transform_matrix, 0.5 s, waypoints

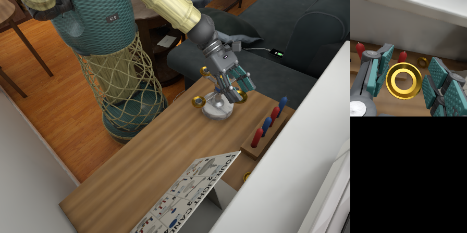R 877 93 257, 79 3 -62, 5 -100 1, 55. Base. Camera 1131 -318 752, -51 32 -80, 62 78 -9
matrix: 0.614 0.048 0.788 0.877 0.036 -0.999 0.032 0.093 0.788 0.008 -0.615 0.257; gripper: 0.055
base: 0.000 0.000 0.000

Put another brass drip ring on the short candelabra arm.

matrix: 0.617 0.008 0.787 0.819 0.018 -1.000 -0.004 0.152 0.787 0.016 -0.617 0.227; gripper: 0.046
